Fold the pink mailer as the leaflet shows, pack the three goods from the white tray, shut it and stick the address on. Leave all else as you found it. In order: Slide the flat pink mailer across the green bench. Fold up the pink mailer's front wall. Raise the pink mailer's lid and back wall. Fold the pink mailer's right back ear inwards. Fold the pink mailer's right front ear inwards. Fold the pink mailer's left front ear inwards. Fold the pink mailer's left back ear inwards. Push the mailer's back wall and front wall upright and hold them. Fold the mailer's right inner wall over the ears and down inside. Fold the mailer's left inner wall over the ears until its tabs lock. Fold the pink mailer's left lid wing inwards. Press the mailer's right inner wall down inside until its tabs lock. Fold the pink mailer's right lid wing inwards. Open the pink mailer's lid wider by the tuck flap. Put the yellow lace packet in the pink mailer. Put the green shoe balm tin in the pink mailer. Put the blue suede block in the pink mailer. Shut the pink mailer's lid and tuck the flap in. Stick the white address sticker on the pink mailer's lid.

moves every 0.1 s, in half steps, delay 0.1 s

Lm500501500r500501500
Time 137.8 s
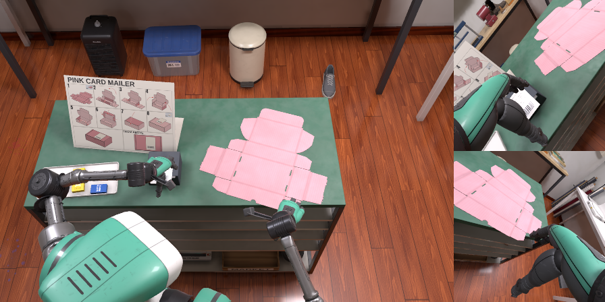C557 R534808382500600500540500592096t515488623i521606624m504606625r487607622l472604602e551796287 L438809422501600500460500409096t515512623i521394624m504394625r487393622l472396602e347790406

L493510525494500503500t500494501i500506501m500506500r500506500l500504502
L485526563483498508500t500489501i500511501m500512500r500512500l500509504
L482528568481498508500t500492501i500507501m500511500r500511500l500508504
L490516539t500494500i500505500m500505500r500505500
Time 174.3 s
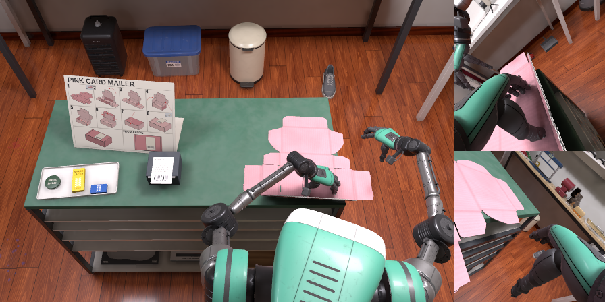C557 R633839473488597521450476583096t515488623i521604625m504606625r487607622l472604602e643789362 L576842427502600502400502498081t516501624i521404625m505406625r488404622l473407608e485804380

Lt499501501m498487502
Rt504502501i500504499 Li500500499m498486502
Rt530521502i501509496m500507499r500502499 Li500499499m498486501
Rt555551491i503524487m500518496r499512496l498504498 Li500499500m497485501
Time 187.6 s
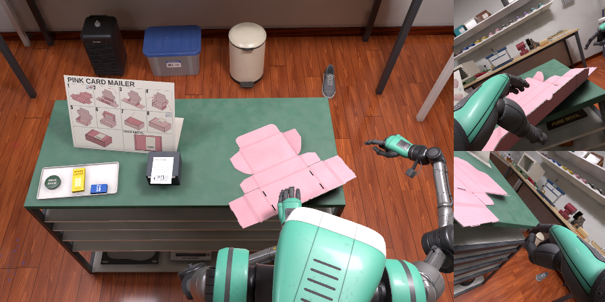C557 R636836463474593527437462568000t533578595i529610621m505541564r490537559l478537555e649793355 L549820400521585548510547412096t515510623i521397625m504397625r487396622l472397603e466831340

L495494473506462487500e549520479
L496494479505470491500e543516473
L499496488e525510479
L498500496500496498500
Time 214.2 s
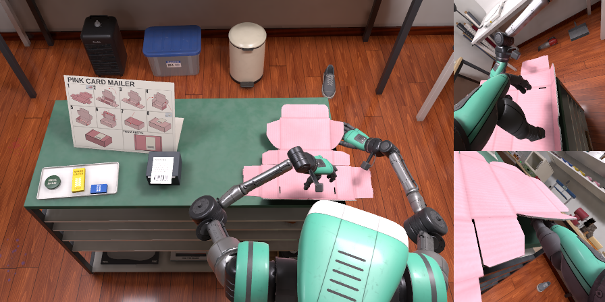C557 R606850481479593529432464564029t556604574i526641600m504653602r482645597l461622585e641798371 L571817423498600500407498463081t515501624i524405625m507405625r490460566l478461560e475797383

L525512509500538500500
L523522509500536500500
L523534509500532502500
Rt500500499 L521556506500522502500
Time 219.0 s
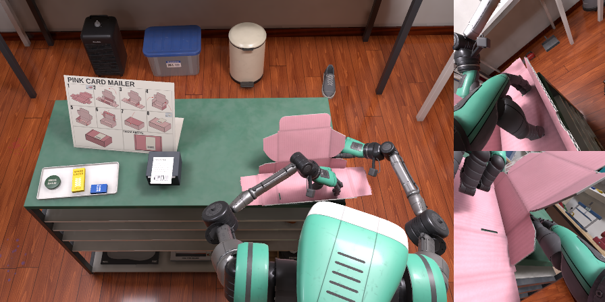C557 R597849467467593517418463544032t560600577i526641600m504653602r482645597l461622585e642799370 L579842426501600500400501495077t515499624i524406625m507408625r490459564l479461558e485804382

Rt501501498
Rt498502499 Lr500501501
R523504509500508500500t499502498 L498520500t500502500m500496500
R565508515500520500500 L498502500t500503500i500498500m500495500l500500501
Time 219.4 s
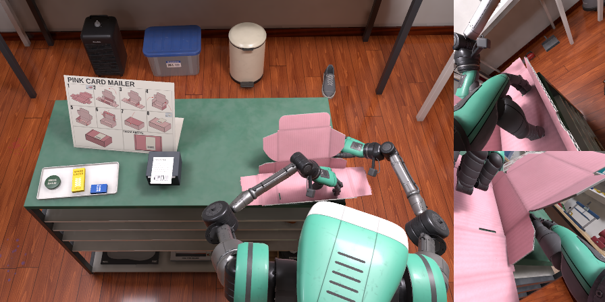C557 R597849467467593518419462544031t559602575i526641600m504653602r482645597l461622585e642799370 L579842426501600500400501495077t515499624i524406625m507408625r491460565l479460558e485804382

R599506515500526500500t498501498 L479490506t500504500i500497501m500494500r499500501
R612496507500524500500t497502500 L448484518t500504500i500497501
R609480496500522500500 L422486527r500500501
R606470490500518500500 L416494527
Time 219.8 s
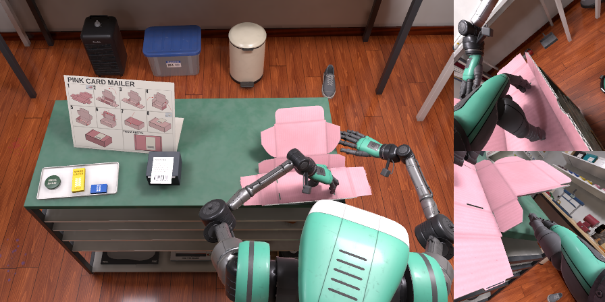C557 R617849470470593523427462557029t557604574i526641600m504653602r482645597l461622585e648800366 L572840428497600500400497495088t515504624i524401626m507402625r490460566l478460559e482803382

R594454487500508500500e545474479 L431500520
R576434485500490500500 L456508513
R550434488500482500500 L479514508
R523462493 L490518503
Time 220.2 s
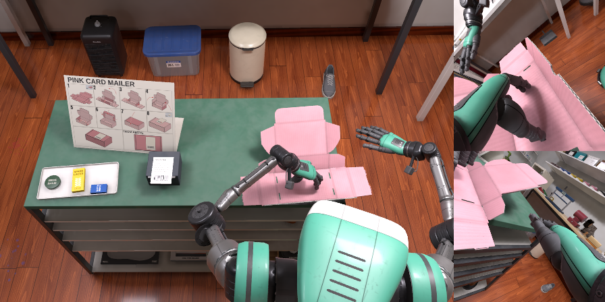C557 R634838467470592524428462557029t556604574i526641600m504653602r482645597l461622585e657795362 L560841432497600500400497495089t514505624i524401626m507402625r490460566l479460559e474802380

L490520501
L488526499m499500501
L490528499i500501500
L492528499
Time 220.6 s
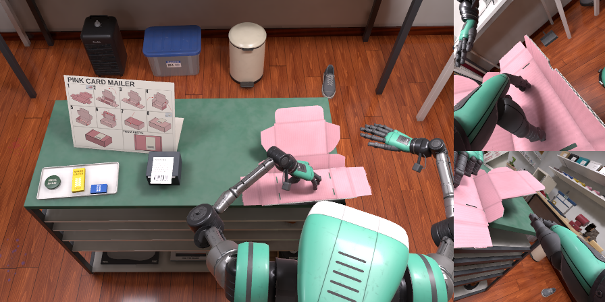C557 R636835466469592523426462555029t555604574i526641600m504653602r482645597l461622585e657792363 L559842432499600501400499495091t514505624i524400625m507399624r490460566l479460559e473802379

Lm499503503
Li500503500m499504503
hold
Li500503500m499505503
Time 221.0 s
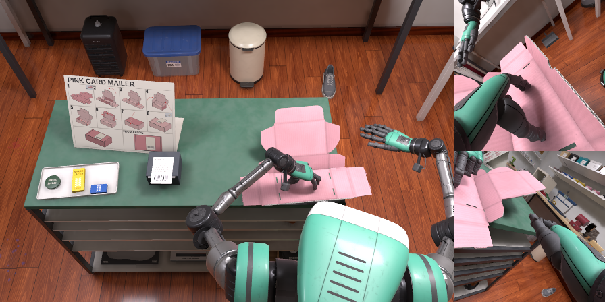C557 R636835466469593523426462555029t555604574i526641600m504653602r482645597l461622585e657792363 L559842432501600502400501495090t514505624i524401625m507399624r490460566l479460559e472803378

Lm499506503
R502504504 Lt501500500m498506504
R501504506 Lm498507504
R501504506 Li500500501
Li500499500
Li500499500m499507503
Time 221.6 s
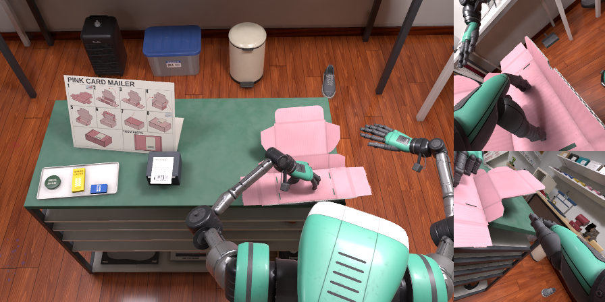C557 R636836466469592523426462555029t555604574i526641600m504653602r482645597l461622585e657792364 L559842432501600502400502495089t515505624i524403625m506399625r490460566l479460559e472803378

Lm499508503
Ri500501498
Rt501498502i501500500m500493507r500499501 L494528501m498508502
Rt499492510i502490509m500455525r501481514l500494506
Rt494485516i503479516m500405510r505428521l505460520 Lm498509502
Rt484480517i502475517m501397462r507397486l514423502
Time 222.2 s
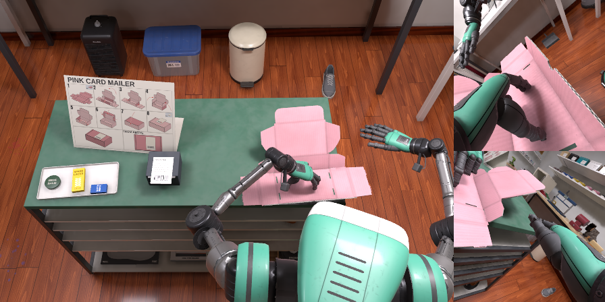C557 R636836466469592523426462555023t556602577i527638603m504641613r482641601l461621587e657792364 L559842432502600502400502496089t515505624i524402625m507400625r490460566l479460559e472803378

Rt479482511m501434439r507416450l516424467
Rt484489504m501480451r503462442l506454452
Rt492497499i501500500r501495467l505489468
Rt499497502i500499500m500500495l504501488 Lm498509502
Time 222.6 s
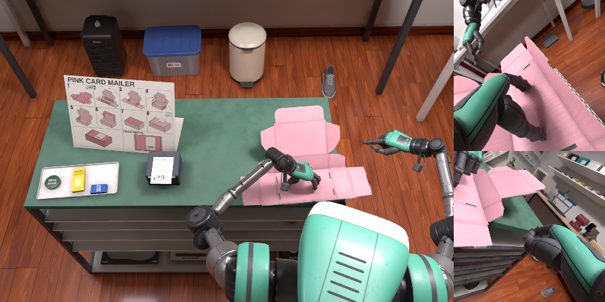C557 R636836466469592523426462555000t535581594i528610623m505540569r490536570l475536568e657792364 L559842432502600502400502496089t515505624i524402625m506400625r490460566l479460559e472803378

R498504504498498498500t500498501i500501499r500501497l502501495
R486508496489496495500i500500499l501500498
R471514489479496490500i501503498l500501498 Lm498510502
R463518486473494487500i501504497
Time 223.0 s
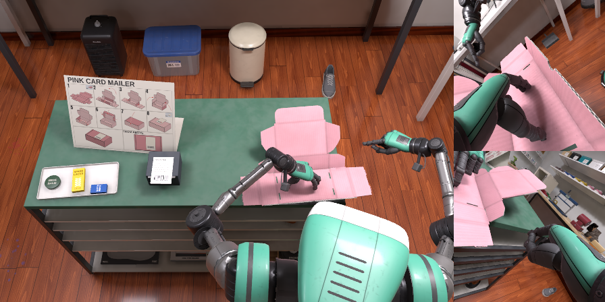C557 R635836466470593520425465555000t533579595i528606624m505540564r490538559l478537555e656792365 L559842432502600502400502496089t515505624i524402625m506401625r490460566l479460559e472803378

R463520486472494485500i501504497
R465520488472494485500i500504497
R463516490472494485500i500504497 Lm499510502
R451512490481492490500i500504497
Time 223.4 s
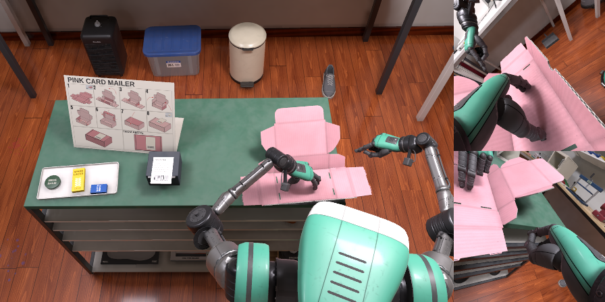C557 R628840461479598501420483557000t533578595i528606624m505540564r490538559l478538554e653790368 L559842432502600502400502496088t515505624i524402625m506401625r490460566l479460559e472803378

R439508491491490495500i501504497
R452498478498490500500i501504497
R478486461500490502500i501504497e540504468
R492482451i500504497
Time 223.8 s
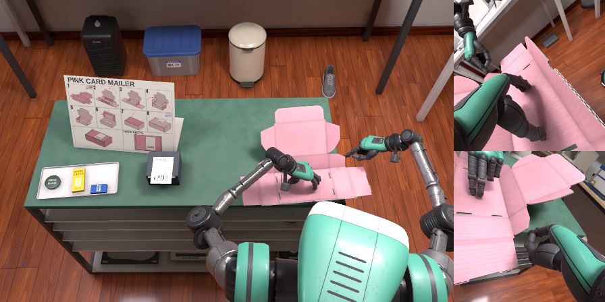C557 R618841458484598491416492553000t533578595i528606624m505540564r490538559l478538554e651790370 L559842432502600502400502496089t515505624i524402625m507401625r490460566l479460559e472803378

R484482448i501504497 Lm498511502
R467484454i501504497
R458488461i502505496
R449492472i502505495
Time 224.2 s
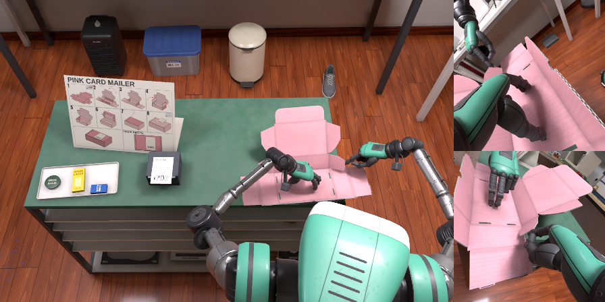C557 R615837448484598491415491551000t533578595i528606624m505540564r490538559l478538554e661790361 L559842432501600502400502496088t515505624i524402625m506401625r490460566l479460559e472803378

R446496482
R442502493i501504496
R441508505i501502497
R448512518i501502498
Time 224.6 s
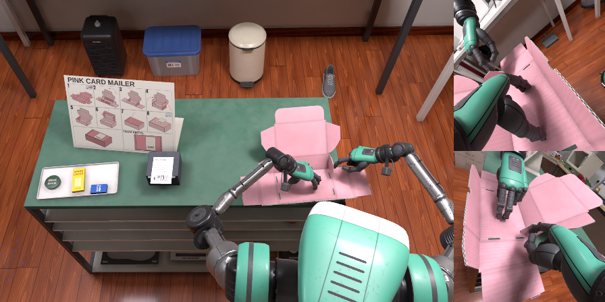C557 R604836443484598491415491551000t533578595i529610620m505540564r490538559l478538554e662791359 L559842432501600502400502496088t515505624i524402625m506401625r490460566l479460559e472803378

R458516529e468500531
R472520537i500502500
R484518534i500501501
R506502503500500498500 Lm499511502
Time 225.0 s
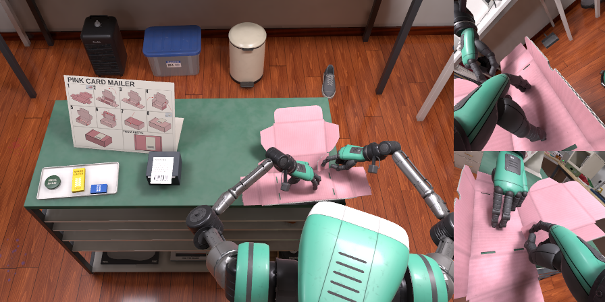C557 R595838447484598491415491551000t533578595i530610618m505540564r490538559l478538554e656792365 L559842432501600502400501496088t515505624i524402625m506401625r490460566l479460559e472803378

R532482467i499500501
R562478453i499500501
R581486459i499497502
R593496464
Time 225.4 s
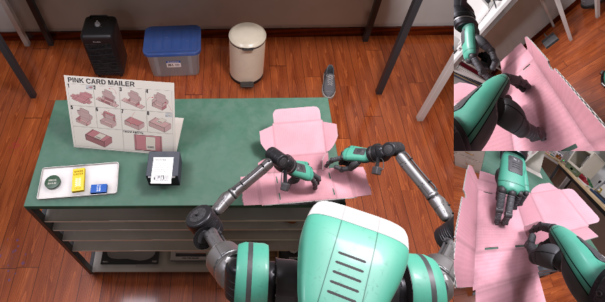C557 R601836443484598491415491551000t533578595i529611619m505540564r490538559l478538554e661791361 L559842432502600502400502496088t515505624i524402625m506401625r490460566l479460559e472803378

R593502464i500499501 Lm499512503
R586506453
R577508440e548480435
R561514426e549474425 Lm498512502
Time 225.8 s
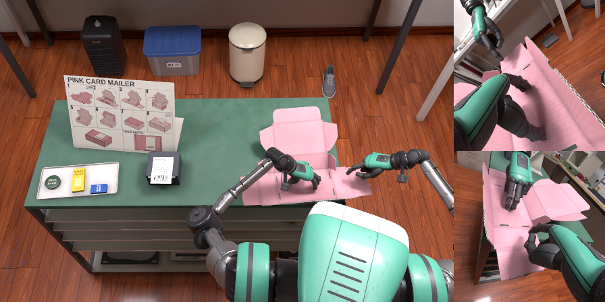C557 R619836435484598491415491551000t533578595i529609621m505540564r490538559l478538554e670789349 L559842432502600502400502496088t515505624i524402625m507401625r490460566l479460559e472803378

R544516414
R527518408
R514518411
R482518429
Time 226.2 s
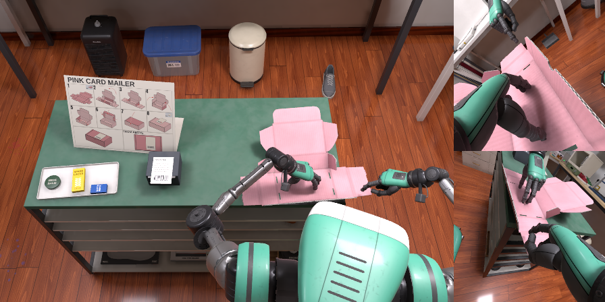C557 R629838417485598492415491551000t533578595i529610621m505540564r490538559l478538554e680783333 L559842432502600502400502496088t515505624i524402625m506401625r490460566l479460559e472803378

R448512458
R447502502
R467490539
R479484558500496502500
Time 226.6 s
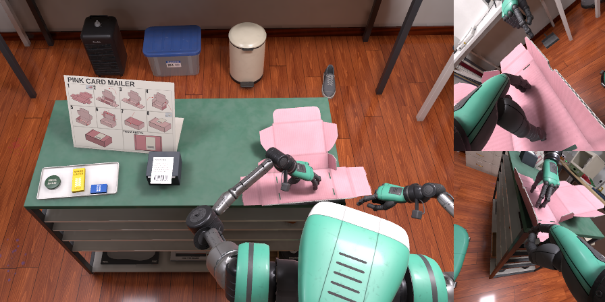C557 R622841408485598491414491551000t533578595i529610621m505540564r490538559l478538554e682780327 L559842432502600502400502496088t515505624i524402625m506401625r490460566l479460559e472803378

R477484558502492502500i500499501 Lm499512502
R474486551504482500500
R474486547508470499500i500501500
R471488543510462501500i500502499e467516561 Lm499511502
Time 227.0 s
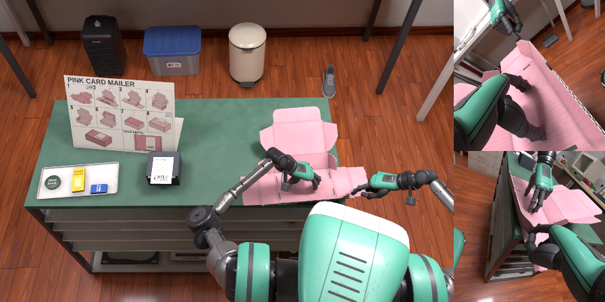C557 R618837418484598491412490546000t533578595i529608622m505540564r490538559l478538554e677786337 L559842432501600502400502496088t515505624i524402625m506402625r490460566l479460559e472803378

R467490541512460501500i500503499
R462490534512462501500
R457494527510468501500i501504499
R450498512506480501500
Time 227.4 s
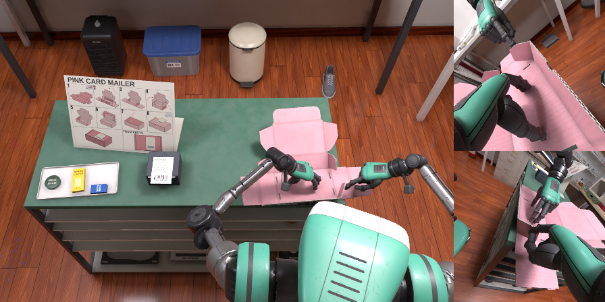C557 R612835426486599495403487519000t533578595i528609622m505540564r490538559l478538554e670790349 L559842432502600502400502496088t515505624i524402625m506401625r490460566l479460559e472803378

R446504498i501503499
R450510480500498500500
R459516469i500504498
R474518465
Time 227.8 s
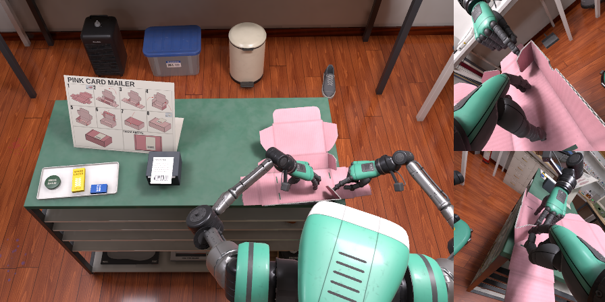C557 R602835425486599497401486510000t533578595i529610622m505540564r490538559l478538554e667792353 L559842432502600502400502496088t515505624i524402625m506401625r490460566l479460559e472803378

R486518468
R509502505i501500500
R531482550
R558472571i500498501
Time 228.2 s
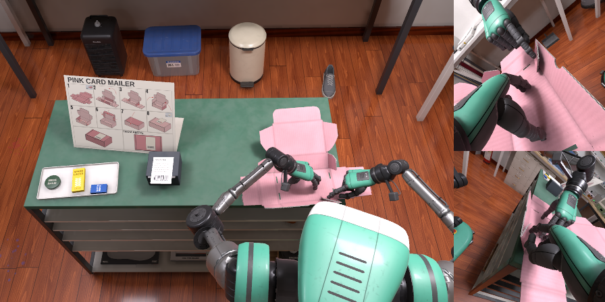C557 R599838420486599497401486510000t533578595i529613620m505540564r490538559l478538554e668793350 L559842432502600502400502496088t515505624i524402625m506401625r490460566l479460559e472803378

R575472563500500498500i500498501e491478527
R552456542501498494500e497470524
R505434525501494488500i500498500
R456422511504492484500
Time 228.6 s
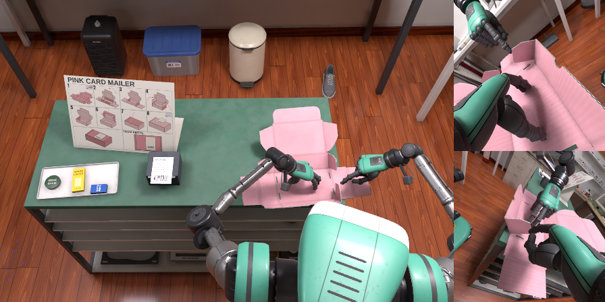C557 R611831432487599497401487510000t533578595i529611621m505540564r490538559l478538554e666789356 L559842432502600502400502496088t515505624i524402625m506402625r490460566l479460559e472803378

R429420502504492482500
R416420494504492482500
R418424495504492482500
R446448498501494488500
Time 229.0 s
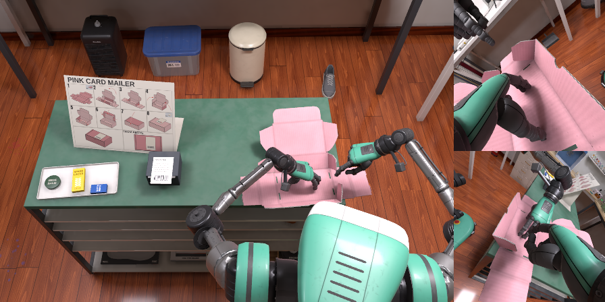C557 R600814432498600499400498504000t533578595i529609621m505540564r490538559l478538554e662783363 L559842432502600502400502496088t515505624i524402625m506401625r490460566l479460559e472803378

R478480501
hold
hold
hold
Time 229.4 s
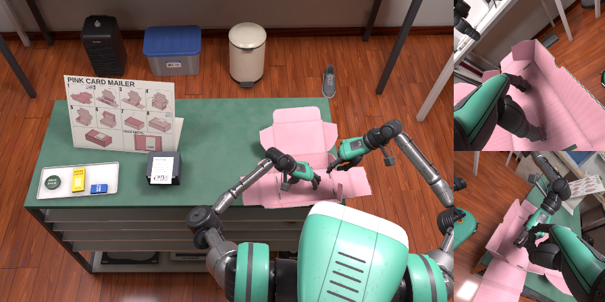C557 R593807431504600500400504501000t533578595i529609621m505540564r490538559l478538554e658780367 L559842432502600502400502496088t515505624i524402625m506401625r490460566l479460559e472803378

hold
R498502504
hold
hold
hold
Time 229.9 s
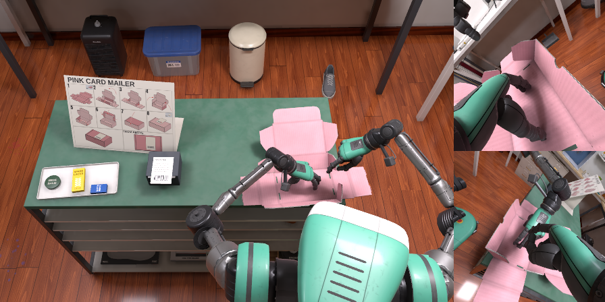C557 R593808431503600500400503501000t533578595i529609621m505540564r490538559l478538554e658780367 L559842432502600502400502496088t515505624i524402625m506401625r490460566l479460559e472803378

Rt500498501
Rt499486514i498499501m500499510
Rt495463528i497498503m500508538r500500502l501500501
Rt486427529i495494504m500536556r500501504l501500503
Rt487430517i496496502m502558548r500502506
Rt487447502m503558524
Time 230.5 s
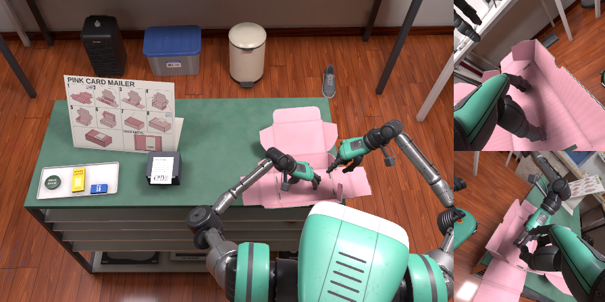C557 R593808431503600500400503501019t529544622i526608623m505546601r490538561l478538555e658780367 L559842432502600502400502496088t515505624i524402625m506401625r490460566l479460559e472803378

Rt493472495m499532505r500501503l500500501
Ri500504499m500516500l501501501
Rr500500501
Rl501501501
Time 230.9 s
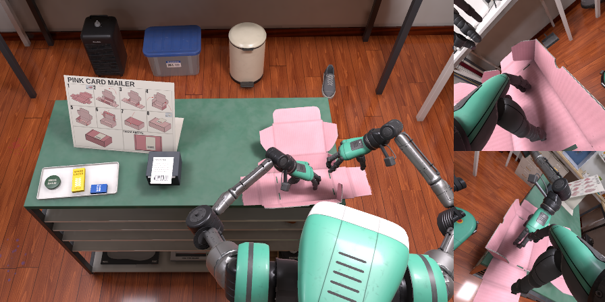C557 R593808431503600500400503501096t516490623i523602626m507602625r490540565l478538558e658780367 L559842432502600502400502496088t515505624i524402625m506401625r490460566l479460559e472803378

Rl500500501
Rl500500501
hold
Lm499512502
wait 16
Lm498512502
hold
hold
hold
hold
hold
Lm499512502
hold
hold
hold
hold
hold
hold
hold
L490508501t500502500i500497500m499509502
L488486501
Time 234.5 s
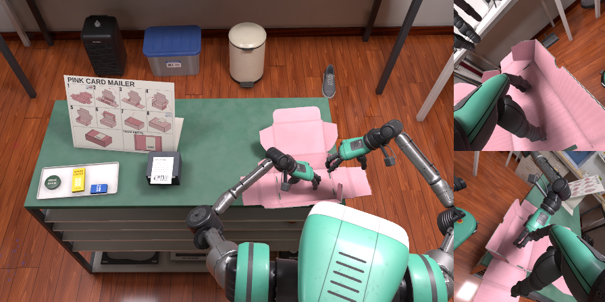C557 R593808431503600500400503501096t516488623i523605625m507606625r490540566l479539559e658780367 L559842432501600502400502496088t515505624i524402625m506401625r490460566l479460559e472803378

L480450500t500504499m499505502
R494502501t499507502i500497501m500497500 L471416493t500502500i500499500m500498500e475462509
R466516494i500495501m500495500 L456416483500490502500t500505499i500495499m501487499
R439538491e481512512 L444440478500480498500m501487498
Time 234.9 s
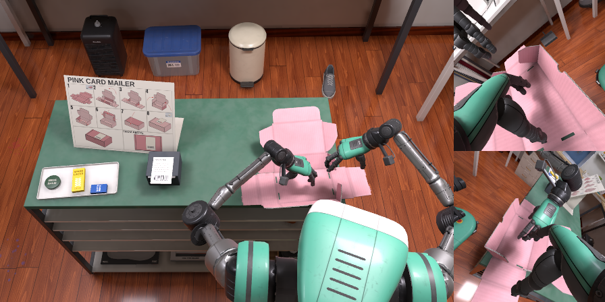C557 R592808432503600499400503501096t515491623i523603625m507605625r490540566l479539559e658780368 L554830431497600501400497495092t515509624i524398625m505406627r490460566l479460559e470799379

R427558490i500498500m500495500 L434464474501470494500
R432568492 L429474474501464494500
R446578494i501503498 L427480472501462494500
R460584495t500502500i501507498 L427478470503462492500
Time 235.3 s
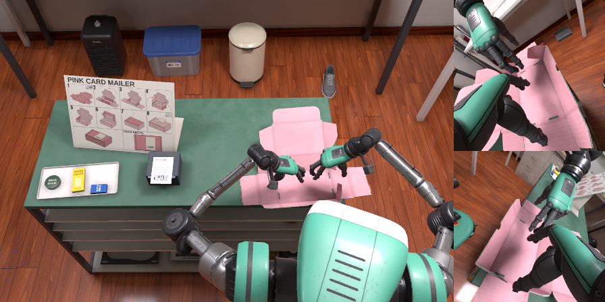C557 R578820430504600499400504501088t515495625i523595627m507599625r490540566l479539559e654784370 L540823426501600501404501473096t515512623i524394624m506394625r490460566l479460559e456795371

R476592497t500509501i500504499m500496500r500501499l500501499 L427478470503462492500
R486590496t501500500i500504498m499500500r500501500l500500501 L425478469501462494500
R494568499t500498500m500501500l500500501 L425480471501462494500
R498542500t500495499m500502500r500500501 L431482472503464494500
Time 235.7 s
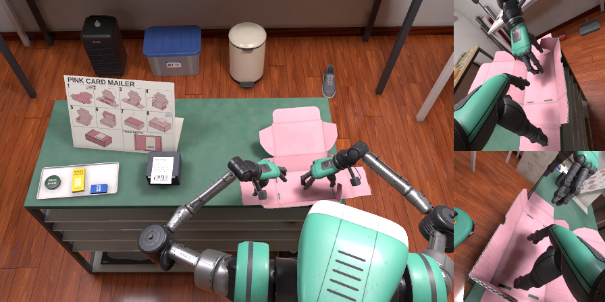C557 R574838430504600499400504501084t515499625i523596627m506597625r490541566l479539559e650792370 L525818420505600504415506448096t515512623i524394624m506394625r490460566l479460559e440788356

R500526500 L456488481500476496500
R500524498
R500524500e500502498
R502530500t500506501i500505498m500498500r500500499l500500499
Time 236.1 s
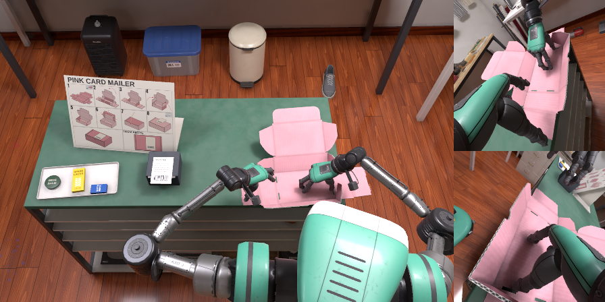C557 R573842430502600500400502501087t515495624i523595627m506597625r490540566l478539560e649795369 L518816417507600506423509437096t515512623i524394624m506394625r490460566l479460559e432777345

R504530500t500501500i501502498m500502501r500499500l501500500
Rt500499500i501503497
Ri501505496m499502502
Ri500505497
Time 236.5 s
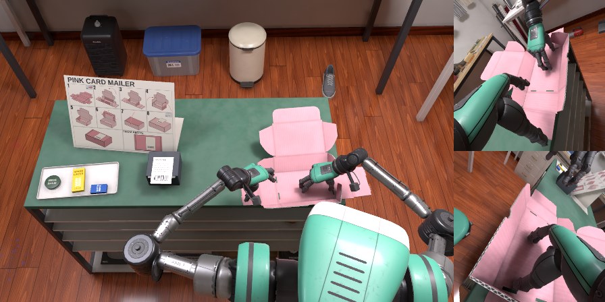C557 R573843430499600501400499501086t515496625i524597625m507597624r490540566l479539560e649795368 L518816417507600505423509437096t515512623i524394624m506394625r490460566l479460559e433777345

Ri500503499r500501500
R504526498i500499501m498504503
hold
Rt500499500i500498502m498505504 L499502508
